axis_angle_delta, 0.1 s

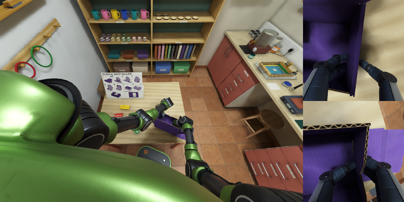R 435 -106 815, -1 -19 -98, -4 -98 19, 0, tips 0 -2 140, 12 11 143, -12 11 144. L 477 97 837, -26 -12 -96, 2 99 -13, 25, tips 0 22 144, 12 -20 147, -12 -22 146. Base. Camera 93 25 1812, 47 19 -86, 38 -93 0

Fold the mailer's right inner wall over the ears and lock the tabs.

right position: -0.2 -0.1 -0.8; rotation: 0.92 0.38 -0.13 0.2; thumb: 0.0 1.3 -0.7; index: 0.0 -1.3 -0.6; middle: 0.0 -2.1 -0.8
left position: 0.1 0.5 0.2; rotation: -0.95 0.09 0.30 1.8; gripper: 0.0; thumb: 0.0 -2.1 -0.9; index: 0.0 1.7 -0.7; middle: 0.0 1.8 -0.7
base: 0.0 0.0 0.0
